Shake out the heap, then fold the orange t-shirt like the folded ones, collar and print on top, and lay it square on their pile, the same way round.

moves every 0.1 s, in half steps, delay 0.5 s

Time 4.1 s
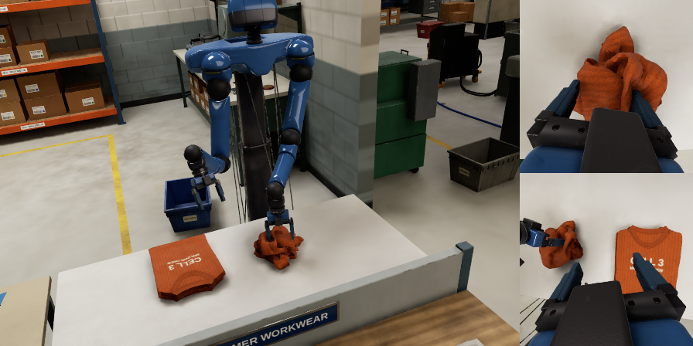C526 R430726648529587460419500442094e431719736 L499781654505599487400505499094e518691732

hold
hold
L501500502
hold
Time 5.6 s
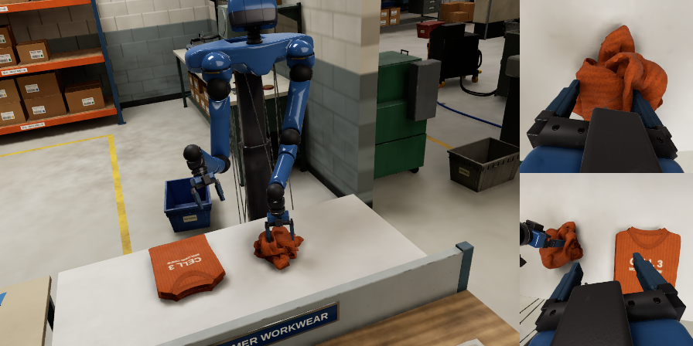C526 R430726648529587460419500442094e431719736 L499781654505599487400505499088e518691732

L500498500500500500490
L500500500500500500490
L500500500500500500490
L500500500500500500490
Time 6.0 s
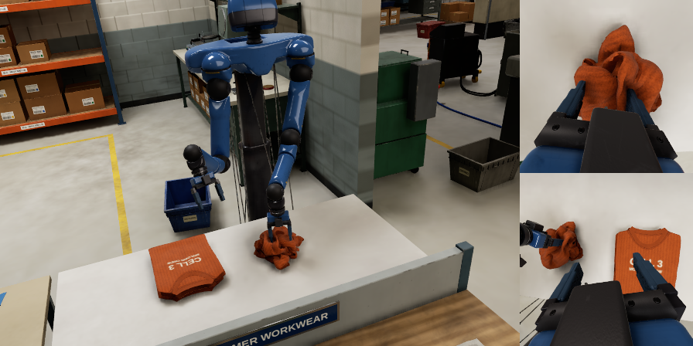C526 R430726648529587460419500442094e431719736 L499781654505599487400505499068e518692732

L501500502500500500490
L500500500500500500490
L500500500500500500490
L500498500500500500490
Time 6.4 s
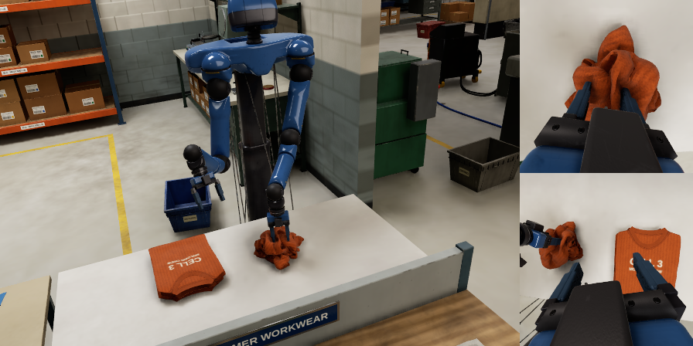C526 R430726648529587460419500442094e431719736 L499781654505599487400505499049e518692732

L501500502500500500490
L500500500500500500490
L500500500500500500490
L500498500500500500492
